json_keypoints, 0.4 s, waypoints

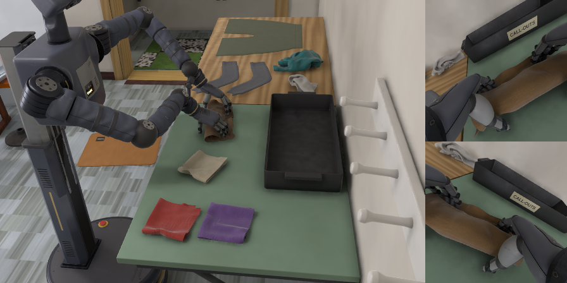R 497 221 15, 2 21 -98, 100 4 3, 88, tips 15 -4 124, 21 98 125, 4 98 125, -12 98 122, -28 99 105. L 491 365 16, 3 -20 -98, -100 -4 -2, 88, tips 15 5 124, 21 -98 125, 4 -99 125, -13 -99 121, -27 -97 106. Base. Camera 801 -1345 1019, -16 82 -55, 99 15 -6
{"right": {"points": [494.8, 195.6, 132.5, 443.7, 219.0, 13.6, 551.2, 222.8, 16.9], "thumb": [14.9, -4.4, 124.4], "index": [21.3, 98.0, 125.4], "middle": [3.7, 98.5, 124.6], "ring": [-12.3, 98.4, 121.9], "little": [-27.7, 98.5, 105.3]}, "left": {"points": [487.4, 389.9, 133.3, 437.0, 363.2, 14.7, 545.2, 367.6, 17.2], "thumb": [14.9, 4.9, 124.4], "index": [21.4, -98.1, 125.4], "middle": [3.5, -98.9, 125.1], "ring": [-12.9, -99.0, 121.1], "little": [-27.4, -96.9, 106.1]}, "base": [0.0, 0.0, 0.000]}

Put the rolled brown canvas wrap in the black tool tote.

{"right": {"points": [496.1, 195.9, 128.8, 449.7, 219.5, 10.6, 545.0, 223.0, 12.3], "thumb": [14.9, 7.6, 126.4], "index": [21.3, 92.0, 126.4], "middle": [4.3, 93.7, 125.7], "ring": [-12.2, 92.0, 121.9], "little": [-27.8, 93.5, 107.3]}, "left": {"points": [488.7, 389.8, 129.5, 442.9, 363.1, 11.3, 540.8, 367.1, 13.0], "thumb": [14.9, -4.1, 126.4], "index": [20.4, -94.1, 126.5], "middle": [4.1, -95.6, 125.7], "ring": [-12.9, -92.0, 121.1], "little": [-27.5, -93.9, 107.1]}, "base": [-0.1, 0.0, 0.000]}
